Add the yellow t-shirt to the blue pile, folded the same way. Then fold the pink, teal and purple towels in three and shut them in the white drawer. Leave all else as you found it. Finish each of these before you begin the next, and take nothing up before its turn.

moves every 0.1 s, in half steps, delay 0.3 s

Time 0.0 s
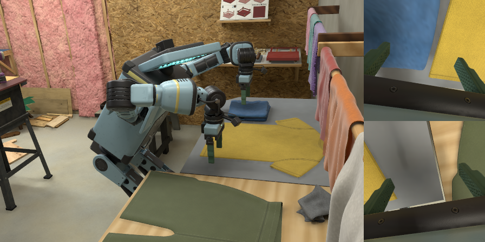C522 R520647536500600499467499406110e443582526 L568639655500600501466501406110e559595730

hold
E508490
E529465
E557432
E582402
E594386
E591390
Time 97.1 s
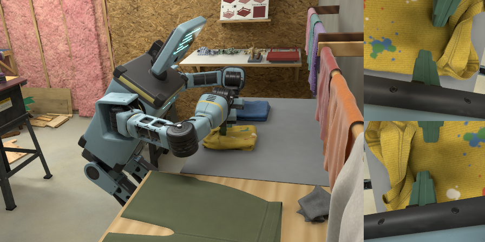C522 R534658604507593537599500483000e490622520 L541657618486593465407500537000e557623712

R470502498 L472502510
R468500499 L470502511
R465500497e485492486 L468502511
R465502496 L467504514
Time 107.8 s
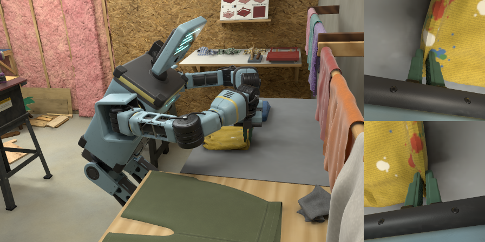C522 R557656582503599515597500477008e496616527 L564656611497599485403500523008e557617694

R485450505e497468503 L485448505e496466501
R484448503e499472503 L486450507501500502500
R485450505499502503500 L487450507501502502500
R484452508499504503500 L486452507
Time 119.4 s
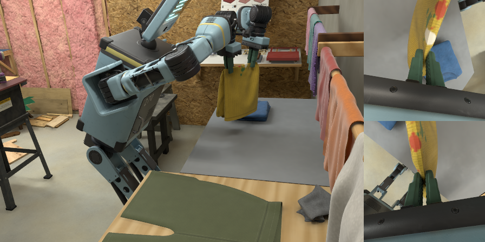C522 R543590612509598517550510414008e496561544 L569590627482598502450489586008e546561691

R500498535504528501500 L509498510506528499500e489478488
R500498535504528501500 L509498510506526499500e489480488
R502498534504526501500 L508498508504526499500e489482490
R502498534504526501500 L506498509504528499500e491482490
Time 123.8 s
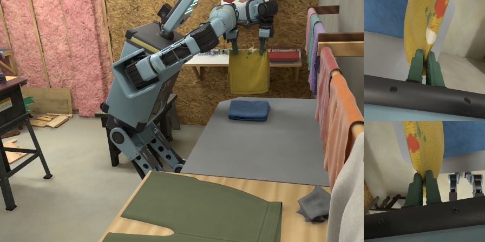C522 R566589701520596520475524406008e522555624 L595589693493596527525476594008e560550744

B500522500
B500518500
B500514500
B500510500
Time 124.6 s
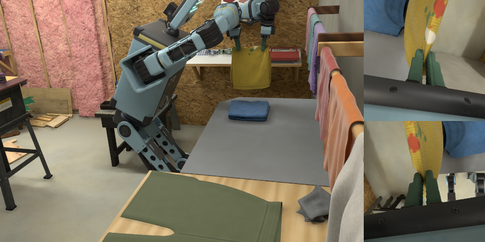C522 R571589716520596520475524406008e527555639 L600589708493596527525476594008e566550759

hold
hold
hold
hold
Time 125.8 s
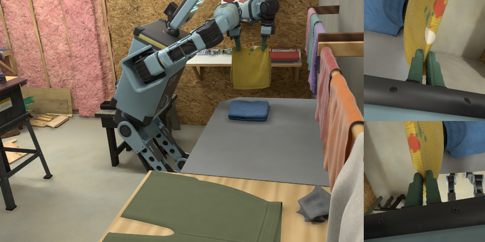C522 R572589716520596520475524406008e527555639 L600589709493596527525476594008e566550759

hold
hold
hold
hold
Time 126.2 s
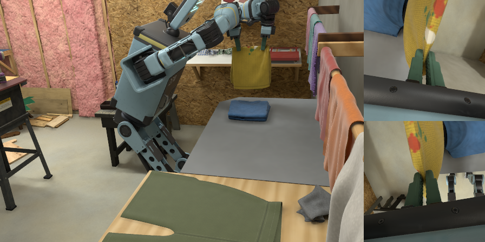C522 R572589716520596520475524406008e527555639 L600589709493596527525476594008e566550759

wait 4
R499508496 L499508496
R498518492498500500500 L500518492498500500500
R499524488 L499526486496502501500
R499526488497502503500 L499528486
R496528484 L498530484498502500500
R494532483496500501500 L496532482496502501500
R495534481496500501500 L495534481
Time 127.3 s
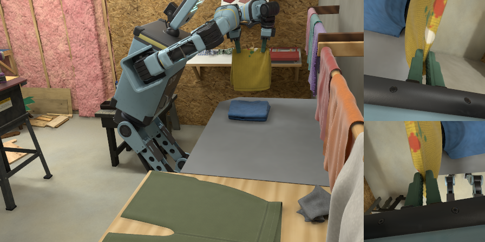C522 R571594714519596518474523406008e528557637 L600594706492596525526477594008e567552759

R493536481496500501500 L495536479496500501500
R493536477494500501500 L495536477494500501500e504512493
R494536473 L494536475494500501500e503512493
R491534471497500503500 L491532471496500501500e503514485
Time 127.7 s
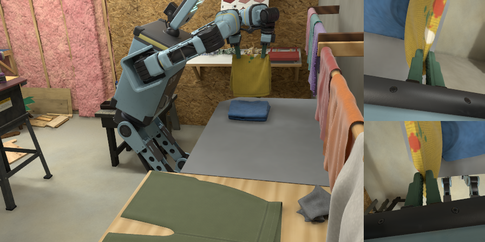C522 R570601710519597515474520406008e528560633 L599601702492597523526480594008e568556758

R490530465497500503500 L490530465496500501500e503516477
R489528463496500501500 L489528463496500501500e498512476
R489528462496500501500 L489528463496500501500
R489526463496500501500e489504472 L489526463494500501500
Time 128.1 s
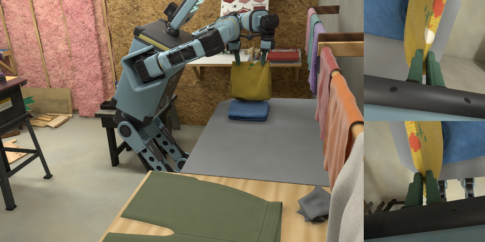C522 R569607705518598512474517405008e527563628 L597607697491598520527483595007e569559755

R490526465494500501500 L489528463494500501500
R490526465495500503500 L492528465496500501500
R490528467495500503500 L492528467496500501500
R492526467 L493526469494500501500
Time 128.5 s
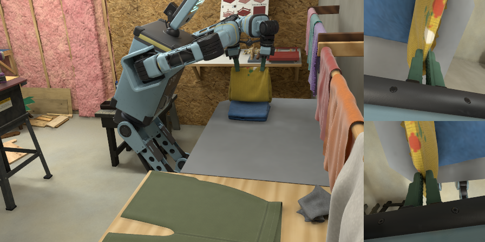C522 R566613697517598509474514405008e525565621 L595613689490598517527486595007e569563749

R491524471496500501500 L491524471494500501500
R492522475496500501500 L492522475496500501500
R493520477496500501500 L493520477496500501500
R495518479496502501500 L495518479
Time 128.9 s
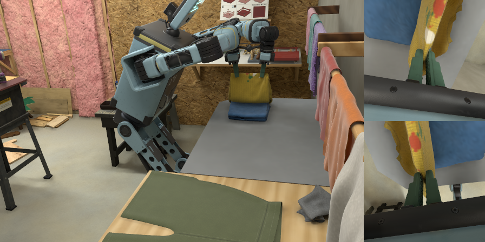C522 R564620689516599506474510404008e523568616 L593620681489599513527490596007e568567745

R494514483496500501500 L496516482498500500500
R496508491 L498510490
R499504496
hold
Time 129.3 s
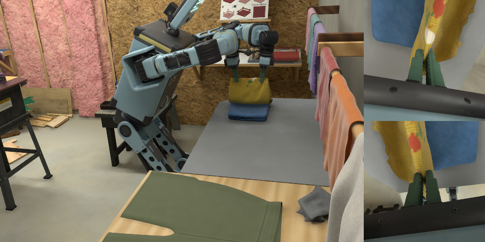C522 R563624684515599503473507404008e522570613 L591624676488599511527492596007e568570741

hold
hold
hold
hold
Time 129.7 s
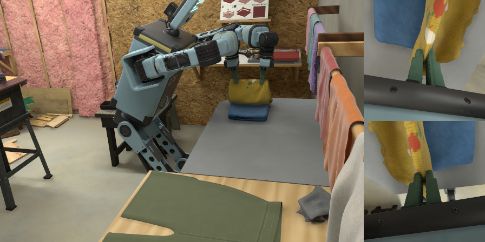C522 R563624684515599503474507404008e522570613 L591624676488599511527493596007e568570741

R496506493 L498506492498500500500
R494516485498502500500 L496516484496500499500
R495522479496502501500 L495522477
R494526475496500501500 L494526475496500501500e495512481
R492528473497500503500 L492528473494500501500e495514481
R491530471497500503500 L491530471494500501500e495518481
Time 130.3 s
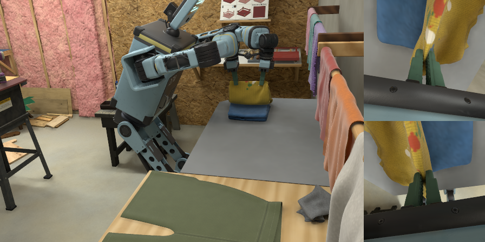C522 R562627681515599501473506404008e521571611 L591627673488599509527494596007e568572740

R491532469494500501500 L493532469494500501500e494522475
R490534467494500501500 L492536467496500501500e490524474
R490532467494500501500 L490532467494500499500
R490532467e488508484 L490530467494500499500
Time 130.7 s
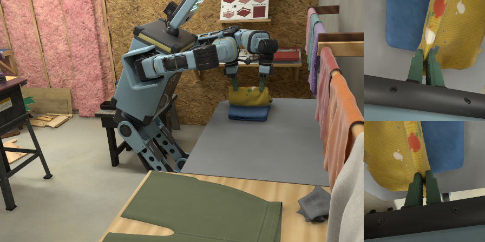C522 R560634675514599498473502404008e519574607 L589634667487599505527498596007e566576735

R491534469496500501500 L493534469494500501500
R491532469496500501500 L493532469
R492530473494500501500 L493530471496500501500
R492526475 L494528473496500499500
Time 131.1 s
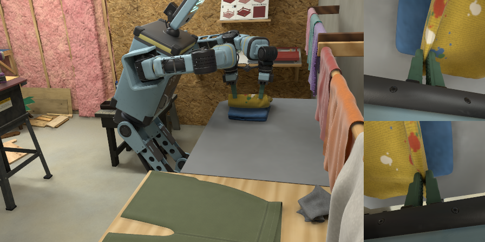C522 R558641668513599495473499404007e517577603 L587641660486599502527502596007e564581730

R493522479496500501500 L495524479496500499500
R494518483 L496518482496500501500
R498512490 L497510488
R499504496
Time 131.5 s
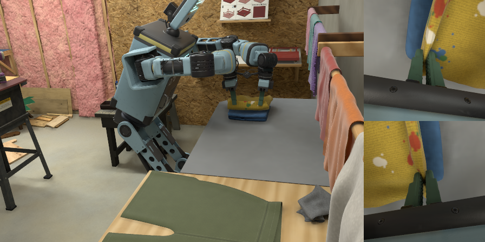C522 R556647663513599492473496404007e515580600 L585647654486599499527505596007e561586725

L500500500
hold
hold
R498506492489500505500 L499506494490500502500
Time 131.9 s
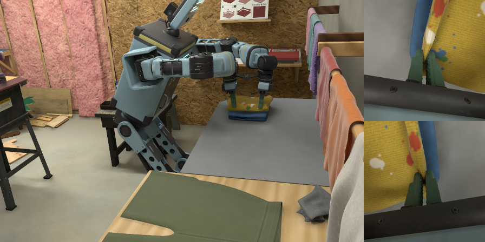C522 R556648661512599492473495404007e514580599 L585648653486599498527506596007e560587724

R497512488481500507500 L497512488485500506500
R498510492 L499510494489500505500
R499504496494500501500
L500500498
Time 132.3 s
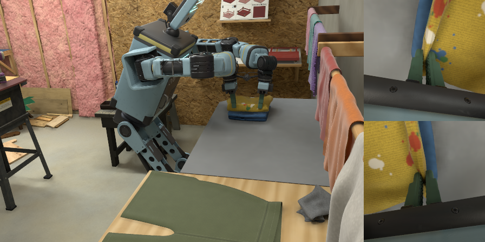C522 R556650660510598485473488404007e516580602 L585650652484598493527512596007e562588726

hold
hold
hold
hold
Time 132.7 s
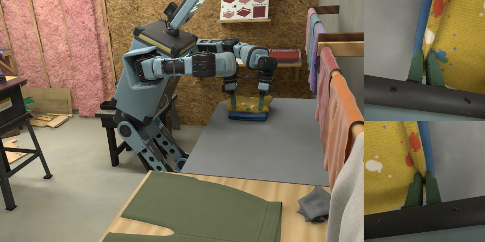C522 R556650660509598482473485405007e517580602 L585650652483598491527514595007e563588727

L502502500
hold
hold
L500500500
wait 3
R500500500502500500505 L500500500500500500505
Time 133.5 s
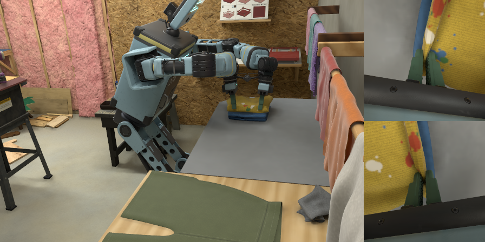C522 R556650660509598482473485405007e517580602 L585650652483598491527514595007e563588727

hold
R500500500500500500507 L500500498500500500507
hold
R500500500500500500508 L498498500500500500508
R500498498
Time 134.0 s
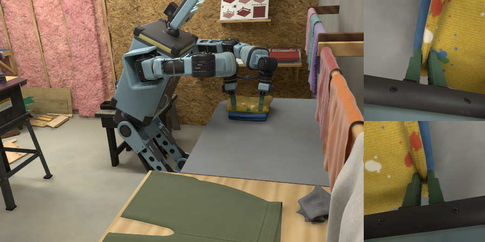C522 R556650659510598483473486405020e516580602 L585650652483598491526514595019e562588727

R500498498500500500509 L500498498498500500509
R500498500 L500498498
R500496500 L500496500
R500492500 L500492498
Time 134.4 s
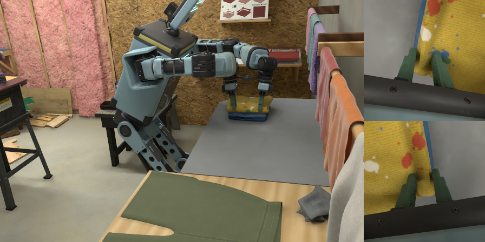C522 R556650659510598483473486405035e516580602 L584650652483598491526514595034e563588727

R500486498 L500486498498500500500
R498478499498500500500 L500478498
R498470499496500501503e499476504 L501472498498500500503
R498468499e497474503 L501470496496500501500
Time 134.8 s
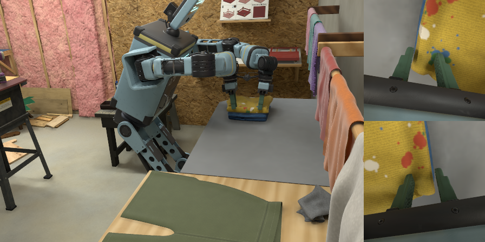C522 R556649659510598483473486405037e516579602 L584649651483598490527515595036e563587727

R496470499498500500500 L501470498
R496476499 L504472499500492502500
R495484497 L505478503501484504500
R497484495504500499500 L510476508502478501500
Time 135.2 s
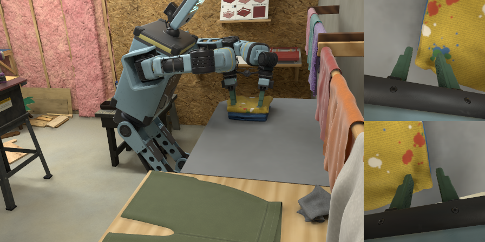C522 R555642659509598481473484405040e515574602 L585642651482598487526517595039e563584728

R495486495506500499497 L514476515505472503500
R490490492506500499500 L516476523505470505500e509474522
R489490488504500499500 L520476532505468503500e517472531
R489490486504500499500 L526476539505468503500
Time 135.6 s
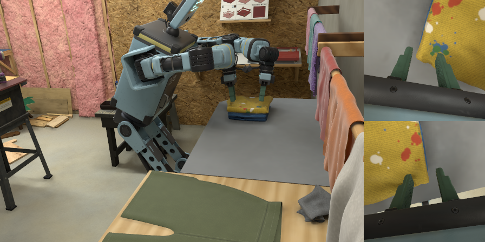C522 R554638658510598483473486405039e513573600 L587637652482598487510515598039e564582730

R489490486506500499500 L526478539505470505500
R492496492 L516488525503482503500
hold
L500500502
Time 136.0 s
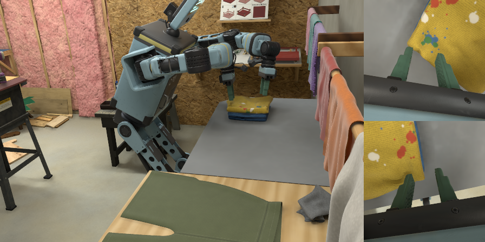C522 R552636656511598486473489404037e509573596 L591632659483598486489512599039e567577737

hold
R500500498 L503500503500498500500
R494496491502500500500 L513492522502486501500
R488494484504500499497 L525484544505474503500
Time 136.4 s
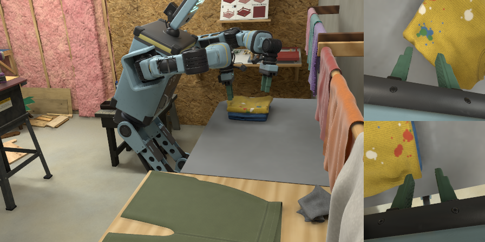C522 R551636655511599487473491404037e508573595 L592631661483598486484511598039e568576738

R485492481506500499500e470496476 L532480556505470505500
R485492479506500499500 L533482560505468505500
R487494478506500499500 L531484561505468505500e514480552
R487496478506500499500 L529490561505470505500e511484549
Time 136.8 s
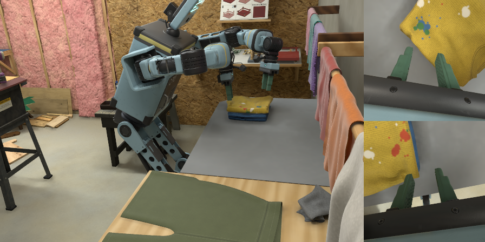C522 R549635653511599489473493404034e504573592 L596629667483598486472509595039e571574745

R487494478506500499500 L528490559505470503500e509486549
R489494478506500499496 L526492560505468503500e509488549
R491494478 L523496556505468503500e507488546
R493492477502500500500 L523496552503468503500
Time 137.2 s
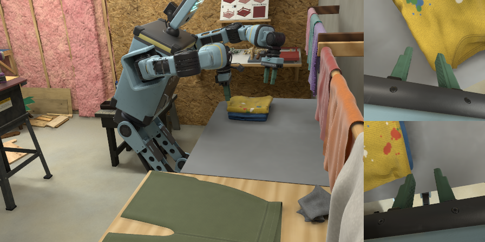C522 R546633647513599494473498404034e497574586 L603626682484598486447504585039e573571756

R493496477502500500500 L519500553501468504500
R493496477502500500497 L519500553499466502500
R491496478 L519500553498466500500
R491496478 L516500552498468500500
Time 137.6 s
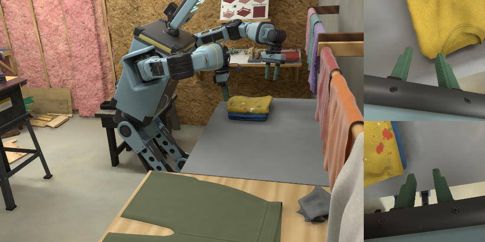C522 R544632643513599496473500404030e491575583 L608625692485598484430501572039e575569768

R493496477 L514500552499468502500e496490552
R493498477 L514500552499468502500
R493498477 L514500552498470500500
R493498477498500500497 L514500552498472500500
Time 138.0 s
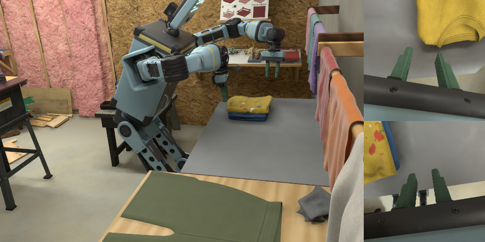C522 R542631637514599497473501404027e486576580 L612625705489597479413501549039e574568780

R493496477 L514500550498472500500
R491498479500500500500 L511500549500474502500e489492540
R491498479 L511500547500476502500
R493498479 L511498545498476500500
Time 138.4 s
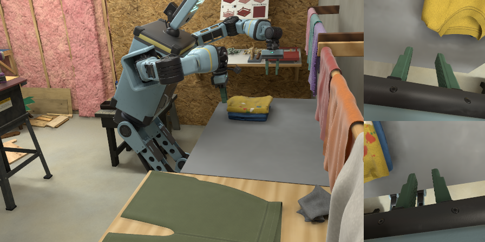C522 R541631633513599496473500404024e481577578 L614625715493597476405501531039e573567792

R496498482e483494496 L508500543498478500500
R494498485500500500497e483494496 L508500541498480500500
R494500483 L509500537500482500500
R494500485 L508500533500484500500
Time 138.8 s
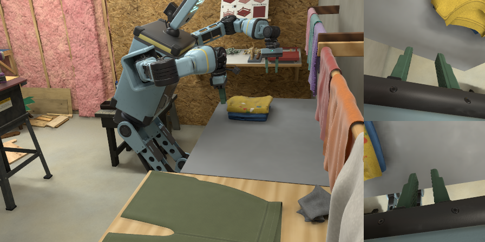C522 R539630628514599497473501404024e477577577 L617625726498597474401500511039e570566800

R498500490 L503500520500490500500
hold
L500500500
hold
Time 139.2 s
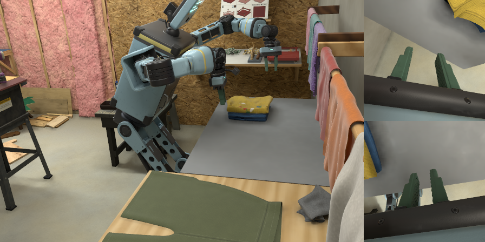C522 R538630625513599497473501404021e474577576 L618625733500597474400500500039e568566806

R499500504 L501502498500498502503
R499502523500500502500 L505504486500492502500
R498502544500500502504 L508506473502486501500
R499504556500500502500 L510510463504482501500
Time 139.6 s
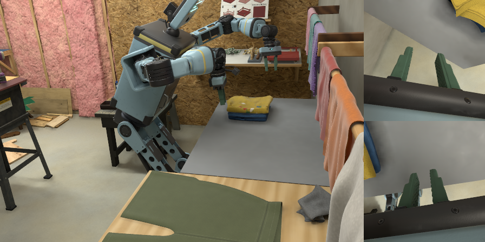C522 R538630626514599497473501404021e474577576 L618625733500597474400500499043e568566806

R498506562500500502500 L511514458504480501506e512490454
R496508571501498504500 L512516454505476503500
R497508575501498504505 L511514452505474503503
R498510579e566484538 L511518450507472503500
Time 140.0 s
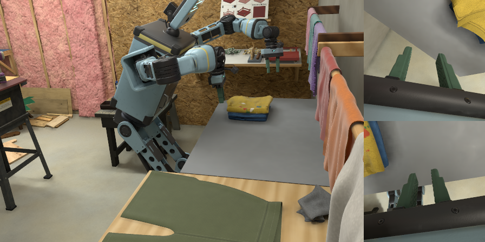C522 R538631637512599497473500404025e483576579 L620627726502597477401499486048e570565798

R498512581500500502503 L511518450507472503504
R498514581501498504500 L509520449507470503500
R501516582501498504503 L506520447507468503504e503500436
R504518579501498504500 L504524448507468503500e501502434
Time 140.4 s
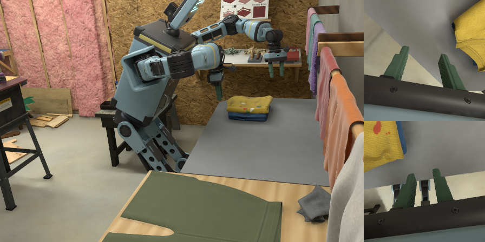C522 R537633654510599497474500403033e497573587 L623631715504598482406498466055e573566785

R506518579503498503504 L502524448507466503504e500506430
R506520577503498503500 L497528451507466503500
R509518574501498504500 L492524450507466503500
R511520571 L489524453505466503500
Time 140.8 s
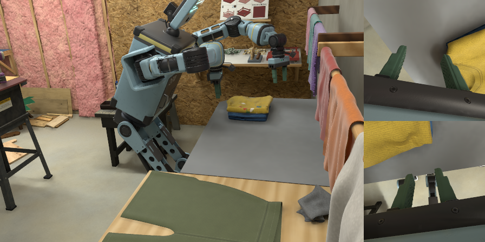C522 R538637673506600498476500403040e512573599 L624637702506599490419498441063e574567770

R514520571503498503500 L485526454505466505500
R516520570e539512563 L483524455503468505500
R516522568500498502500e536506567 L482524451503468503500
R515524564500498502500 L483524455503470503500
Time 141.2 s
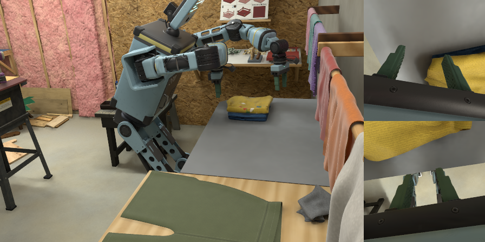C522 R540641687504600499477500403040e524575613 L621641693505600495435499424063e573571756

R516524558503498503500 L484526459503470505500
R513526546503498503500 L488526468503472503500
R510530535500498502500 L490528474501474504500
R505532521500498500500 L492528485501478504500
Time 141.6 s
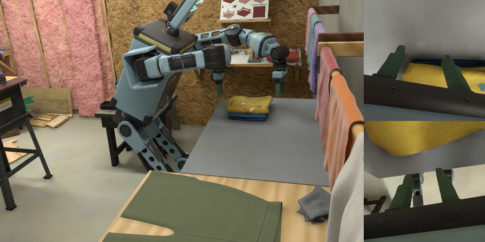C522 R544646701501600499478500402040e531578627 L618647684502600498454500411063e571576744

R503532512500498502500 L494528493501482504500
R505536503 L494532499502490501500
R506540499 L490532502
R503528497 L493520504
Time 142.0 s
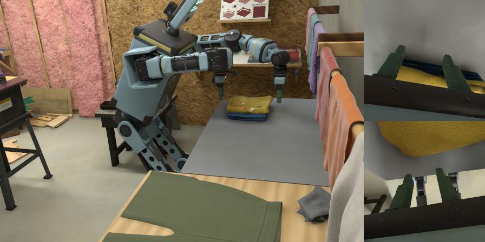C522 R545653706499600500479499402040e533583632 L616653680499600500470500405063e569582739

L499506502
hold
hold
hold
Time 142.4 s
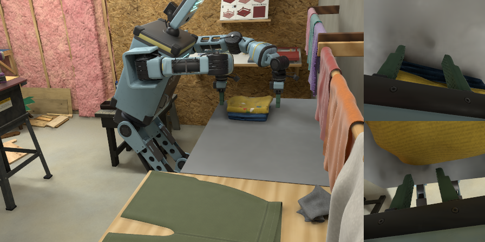C522 R546659706499600500480500402040e533587633 L615657680499600501471500404063e570583740

hold
R506498499 L496498501
R512498497 L492498502
R516496496 L488496503
R517496494 L486498503498498500500
R521496493 L487496505
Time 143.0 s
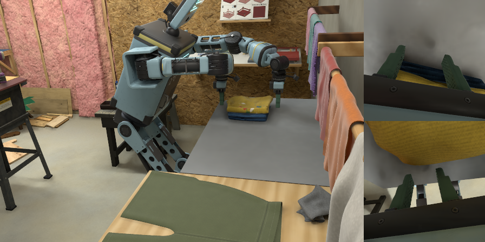C522 R547658706499600500480500402040e533587632 L614657680499600501471500404063e570582740

R523496493501500498500e500492498 L485496506
R523496495 L484496504500500498500
R521496493 L484496504
R519494493 L484494504
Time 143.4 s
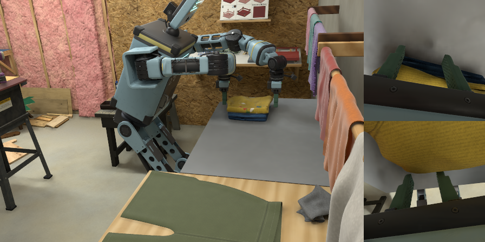C522 R551658705499600500480500402040e533586632 L611656681499600500472500404063e571579744

R519496495 L485498506
R518498496 L489496505
R516498496 L490498502
L492502500
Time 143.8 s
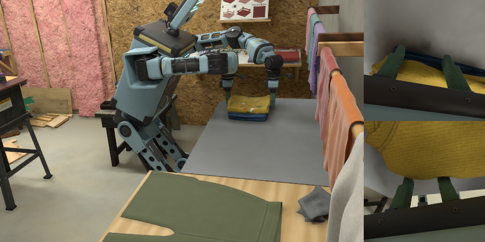C522 R556656703500600501480500402040e533586631 L607655682501600500472500404063e572576747

hold
hold
hold
R482494504 L517490494
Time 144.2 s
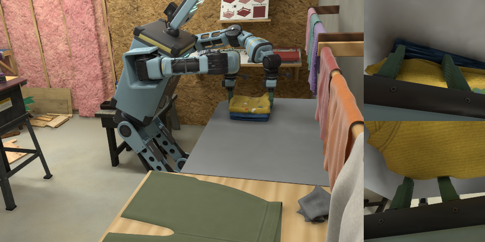C522 R558656703500600500479500402040e533586631 L606655683500600500472500404063e572575748

R463486509498498500500 L533478490
R462478505 L532470495
R471472499 L521466501
R478462485 L513462511500500500500
R479452472e484464467 L507458523500500502497
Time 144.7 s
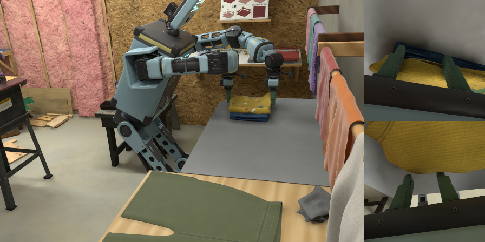C522 R553654704500600500480500402040e533584631 L610652681500600500472500404063e571577745

R479444454 L506454534500500500497
R477442444 L506452542
R475450438500500500500 L507458546500502500500e503464547
R476460434 L507464546500502500500e500466545
